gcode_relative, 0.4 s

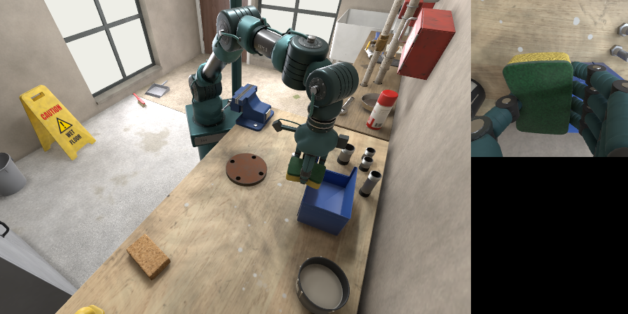R 678 181 174, 1 0 -100, -79 61 -1, 48, tips 0 -37 145, 35 28 147, 12 29 147, -12 29 147, -35 28 147. Camera 1040 -107 650, -68 17 -71, 25 97 -1

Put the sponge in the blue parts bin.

G91 G1 X13.0 Y60.7 Z-1.6 A-0.6 B0.5 C-2.9 S30.9
M100 (thumb) 0.0 3.0 -1.1
M100 (index) 0.0 -1.3 -0.7
M100 (ring) 0.0 -0.9 -0.4
